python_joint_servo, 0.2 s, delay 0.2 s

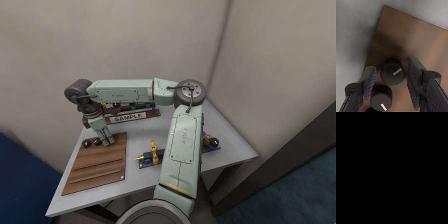R joints 39 109 -83 111 -70 90 147, 645 152 31, 0 0 -100, -96 -29 0, 44. Torso joints 585. Base. Camera 237 -26 467, 73 -23 -64, -30 -95 0
arm.servo_j([0.673, 1.894, -1.440, 1.944, -1.225, 1.571, 2.565])
arm.gripper.move(0.044)
torso.move(0.585)
base.move(0.000, 0.000, 0.000)

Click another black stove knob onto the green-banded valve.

arm.servo_j([0.674, 1.892, -1.444, 1.947, -1.229, 1.567, 2.566])
arm.gripper.move(0.024)
